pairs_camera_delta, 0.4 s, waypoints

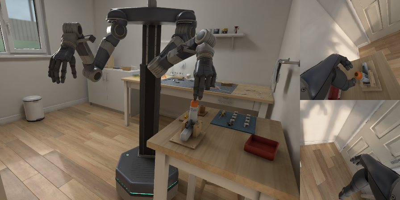R -357 -96 724, -3 96 29, -4 28 -96, 96, tips 15 -12 123, 21 106 124, 4 106 125, -13 107 122, -28 104 102. L 186 -22 646, -2 96 29, 24 -27 93, 33, tips 15 -25 124, 23 -73 125, 6 -73 125, -10 -40 66, -21 -39 59. Base. Camera 335, 3 -96 -28

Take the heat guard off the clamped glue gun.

R: position x=+0 y=+0 z=+0 | L: position x=-3 y=+20 z=+9 rotation rx=-0.6 ry=+25.6 rz=+8.0 grip=+5 thumb thumb_x=+0 thumb_y=+5 thumb_z=+0 index index_x=+0 index_y=+0 index_z=+0 middle middle_x=+0 middle_y=-1 middle_z=+0 ring ring_x=+0 ring_y=+0 ring_z=+1 little little_x=+0 little_y=+0 little_z=+0 | base forward=+0 left=+0 turn_left=+0.0
